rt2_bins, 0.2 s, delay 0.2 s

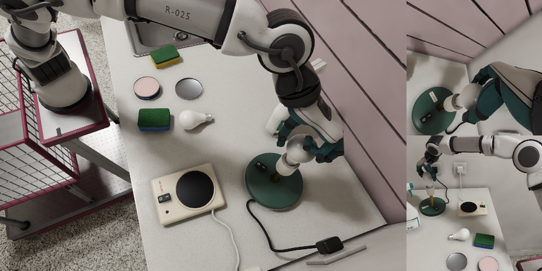R 751 -673 219, -16 -15 -98, 71 -70 -1, 65, tips 15 7 125, 24 87 125, 7 87 126, -10 40 66. Camera 471 -778 657, 22 42 -88, 91 -41 3

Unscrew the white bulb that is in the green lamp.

0 128 128 128 128 128 55 82 128 128 128 128 128 128 128 128 128 128 128 128
